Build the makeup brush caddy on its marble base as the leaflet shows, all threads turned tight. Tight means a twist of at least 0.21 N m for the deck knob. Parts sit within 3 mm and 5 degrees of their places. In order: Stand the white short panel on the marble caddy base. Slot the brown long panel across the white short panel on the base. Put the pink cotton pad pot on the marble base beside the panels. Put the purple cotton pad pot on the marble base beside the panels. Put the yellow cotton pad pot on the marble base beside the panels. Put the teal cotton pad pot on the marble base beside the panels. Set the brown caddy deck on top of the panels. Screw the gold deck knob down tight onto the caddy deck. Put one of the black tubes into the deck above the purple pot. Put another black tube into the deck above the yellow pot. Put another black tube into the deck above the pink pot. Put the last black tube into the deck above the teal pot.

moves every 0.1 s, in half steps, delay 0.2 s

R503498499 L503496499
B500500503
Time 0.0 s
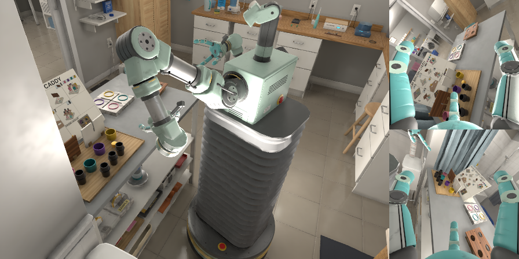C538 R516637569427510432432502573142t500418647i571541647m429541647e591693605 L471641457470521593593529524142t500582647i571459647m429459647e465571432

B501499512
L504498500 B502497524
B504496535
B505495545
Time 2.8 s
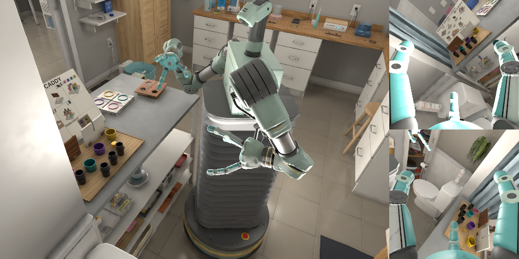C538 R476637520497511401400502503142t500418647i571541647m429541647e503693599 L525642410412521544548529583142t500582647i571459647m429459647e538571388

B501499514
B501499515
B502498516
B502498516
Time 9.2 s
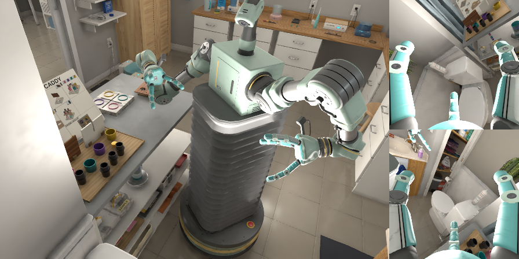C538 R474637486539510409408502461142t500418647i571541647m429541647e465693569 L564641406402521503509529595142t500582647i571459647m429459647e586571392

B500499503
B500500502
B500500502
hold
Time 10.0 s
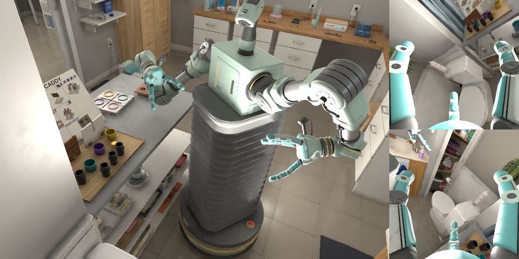C538 R474637485541511409409502459142t500418647i571541647m429541647e464693567 L566641407402521501507529595142t500582647i571459647m429459647e588571392

B505495551
B506494561
B507493566
B507493565
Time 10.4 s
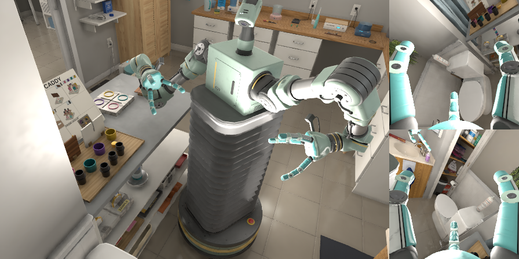C538 R477637474553511416415502447142t500418647i571541647m429541647e456693554 L578641409403521488494529596142t500582647i571459647m429459647e602571398

B506494559
B504495547
B503496532
B501498515
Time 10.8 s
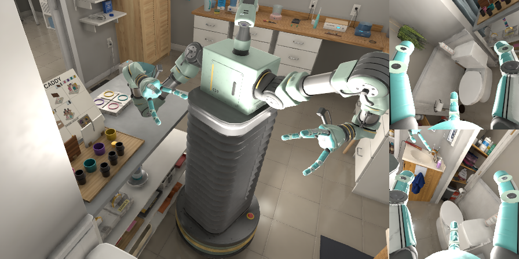C538 R482637461567511426426502433142t500418647i571541647m429541647e447693536 L593641415407521471477529593142t500582647i571459647m429459647e619571408

hold
hold
hold
hold
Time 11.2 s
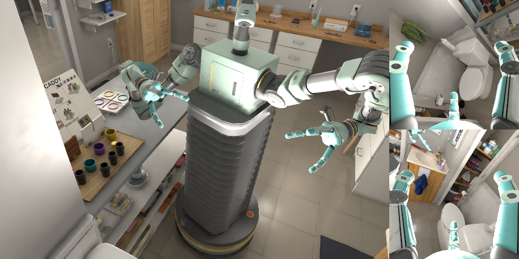C538 R483637459569511428428502431142t500418647i571541647m429541647e446693534 L596641416407521468475529592142t500582647i571459647m429459647e621571410

R483486511502502501500t500503500i497498500m503499500
R464476522506506501500t500512500i490494500m510494500
R433478538513512502500i490494500m510494500
R408488552521518504500t500510499i491495499m509495499e448456566
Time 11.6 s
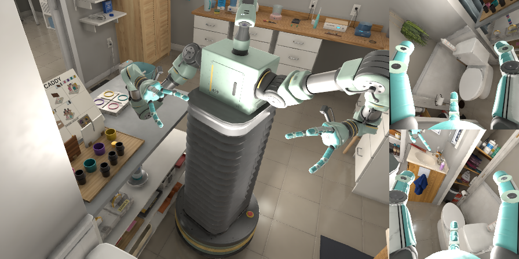C538 R481636460568511427427502432138t500423647i566538647m433539647e444691534 L596641416407521469475529592142t500582647i571459647m429459647e621571410

R391502564527524505500t500507499i491495499m509495499e447450590
R381510570530528507500t500505500i490495500m510494500e449444604
R379518571535532507500t500505500i489494500m510494500e454436611
R380524569538534508500t500506500i489494500m511494500e460432614
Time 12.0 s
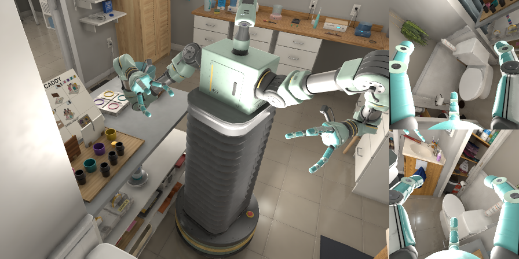C538 R463636470557525422418510444108t500435646i552530647m448530647e436684547 L596641416407521469475529592142t500582647i571459647m429459647e621571410

R380528567543538508500t500508500i490494500m510494500e465424612
R380532567546540510500t500509500i490494500m510494500e471420609
R381534565549542509500t500509500i490494500m510494500
R381538565549544509500t500509500i490494500m510494500
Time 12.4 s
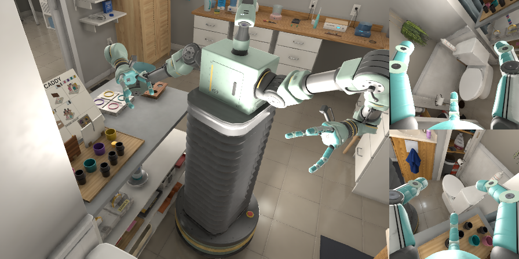C538 R443642480539546420408517465083t500445646i540523647m460523647e430673565 L595641416407521469475529592142t500582647i571459647m429459647e621571410

R384542564549544509500t500508500i490494500m510494500
R385546563548544511500t500512500i490494500m510494500e490416571
R388550562548544511500t500512500i490494500m511494500e491420556
R389556560548544511500t500512500i490494500m510494500e493428544
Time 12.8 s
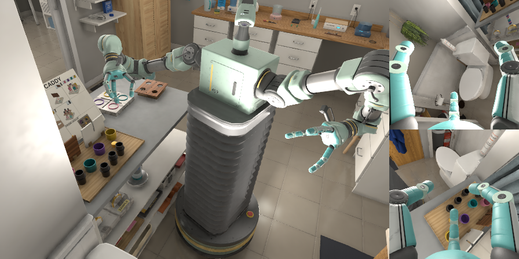C538 R425649489520565427402518489060t500455646i530517647m470517647e428659580 L595641416407521469475529592142t500582647i571459647m429459647e621571410

R392562557546542510500t500512500i496497500m505497500e494438533
R395570556545540509500t500512500i496498500m504498500e495450522
R401580553542536510500t500503500i498499499m502499499e496468512
R409590550538534508500t500506497i487493495m513493495e498486504
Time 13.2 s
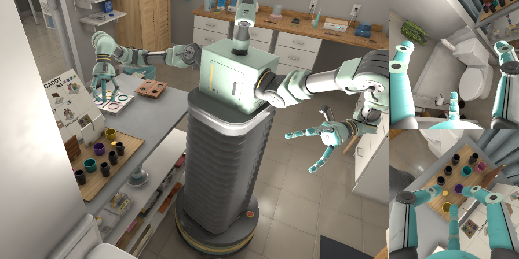C538 R407659498501583444402513516037t500471647i522512647m478512647e427649586 L595641416407521468475529592142t500582647i571459647m429459647e621571410

R423600541534530508500t500503500i499499500m501499500e501508498
R440608534528526507500t500507498i494496497m506496497
R462602521520518506500t500515495i485491492m515491492
R480584512513512505500t500499501i502501501m498501501
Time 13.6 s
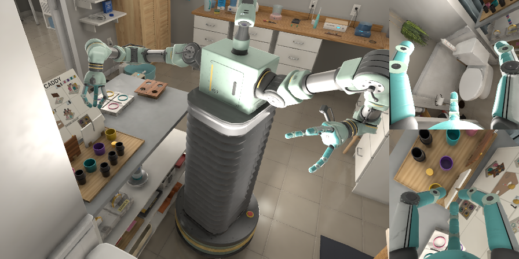C538 R393675506490592462406504534024t500476645i516509645m484509645e427648587 L595641416407521468475529592142t500582647i571459647m429459647e621571410

R493554505508506502500t500496503i508505504m492505504
R498526504
hold
hold
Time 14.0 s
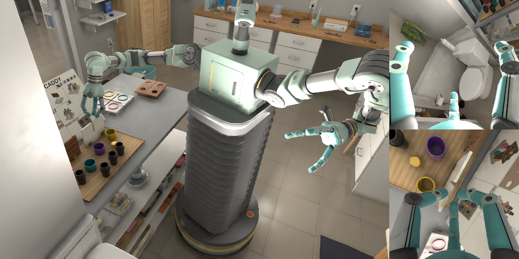C538 R390686507487594468408500539026t500477646i517510646m483510646e428651586 L595641416407521468475529592142t500582647i571459647m429459647e621571410

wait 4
R504494502
hold
hold
hold
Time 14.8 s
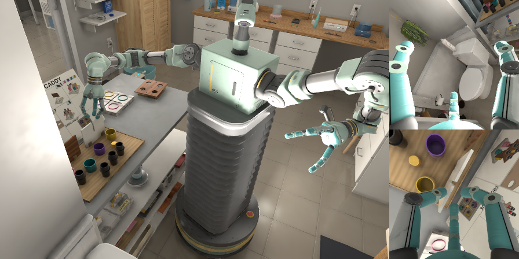C538 R390687507487594469408500539030t500476647i519511646m481511646e428651586 L595641416407521468475529592142t500582647i571459647m429459647e621571410

hold
R506514501
R509532500499502502500
R509548500
R506554501
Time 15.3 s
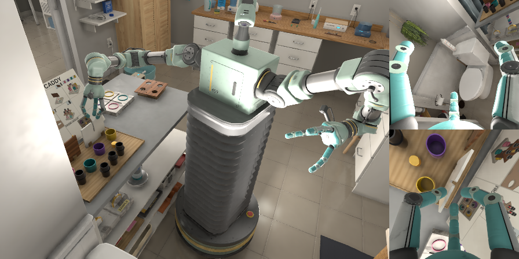C538 R391688507487594469408500540030t500476647i519511646m481511646e428652587 L595641416407521468475529592142t500582647i571459647m429459647e621571410

R504554502e513534497
R502550501
R502534501
R502518501
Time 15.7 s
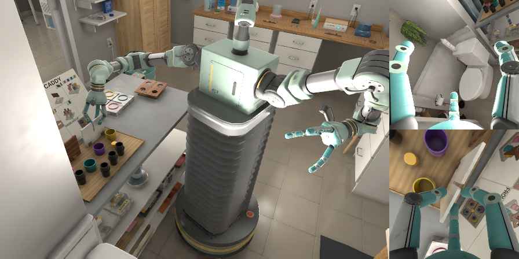C538 R391697507486594468408500540030t500476647i519511646m481511646e430657587 L595641416407521468475529592142t500582647i571459647m429459647e621571410

hold
hold
hold
Rt500505500i497498500m503498500
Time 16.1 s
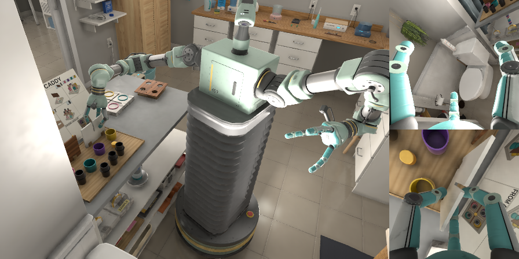C538 R391700507486594468408500540030t500476647i519511646m481511646e431658587 L595641416407521468475529592142t500582647i571459647m429459647e621571410

Rt500506500i496498500m504498500
Rt500506500i496498500m504498500
Rt500506500i496498500m504497500
Rt500505500i496497500m504497500
Rt500506500i496497500m504497500
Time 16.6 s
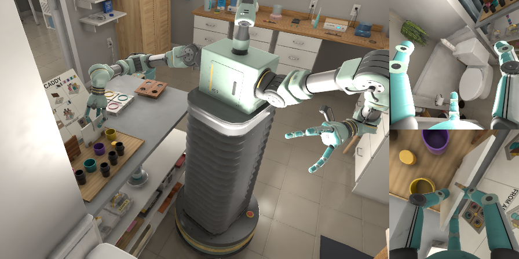C538 R391700507486594468408500540019t500484647i515509647m485509647e431658587 L595641416407521468475529592142t500582647i571459647m429459647e621571410

Rt500506500i496497500m505498500
Rt500501500i495497500m505497500
Ri495497499m500500499
Rt500502499i498499499m502498499
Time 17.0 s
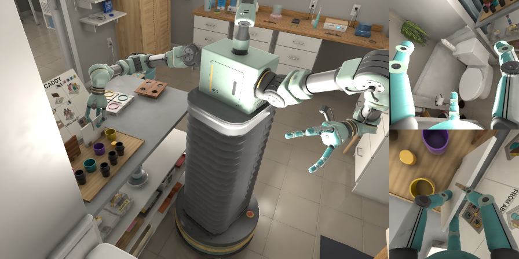C538 R391700507486594468408500540010t500488648i512507647m489507647e431658587 L595641416407521468475529592142t500582647i571459647m429459647e621571410

Rt500511495i493495495m508494495
Rt500517491i486491490m516490490
Rt500521489i481487486m520487486
Ri484487488m516487488
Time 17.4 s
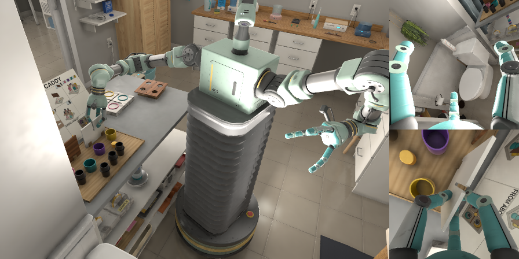C538 R391700507486594468408500540003t500489647i507506645m494506645e431658587 L595641416407521468475529592142t500582647i571459647m429459647e621571410

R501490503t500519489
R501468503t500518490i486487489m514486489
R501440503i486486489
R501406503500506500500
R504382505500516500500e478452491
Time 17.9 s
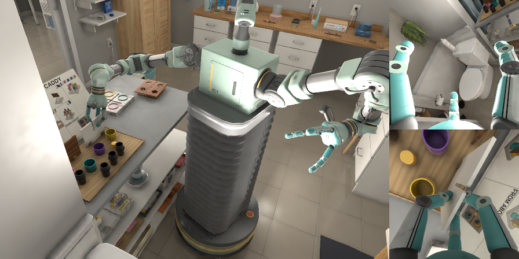C538 R391698507486594468408500540002t500490647i506506645m494506645e430656587 L595641416407521468475529592142t500582647i571459647m429459647e621571410

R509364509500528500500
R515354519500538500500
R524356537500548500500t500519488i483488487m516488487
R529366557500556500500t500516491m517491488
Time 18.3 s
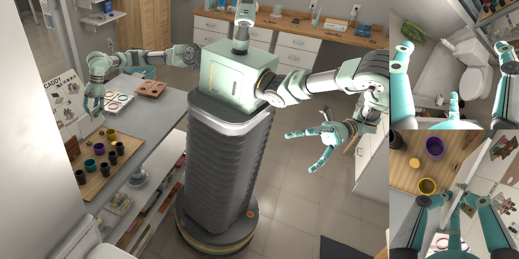C538 R392680508483594470413500549000t500493646i506503644m495503644e427647586 L595641416407521468475529592142t500582647i571459647m429459647e621571410

R537394586500564500500t500501501i501502502m499501502e515428550
R536426592500558500500t500502501i499500502m500500502
R525460569501540498500t500503501i499500502m501499502
Rt500504499i496498500m503498500
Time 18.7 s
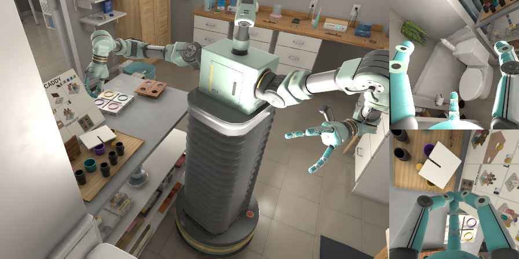C538 R396659517474594477432500573000t500492647i507504645m494504646e428635593 L595641416407521468475529592142t500582647i571459647m429459647e621571410

Rt500508496i493496496m507496496
Rt500507496i494496496m506496496
Rt500507497i494497497m505496497
Ri495497497
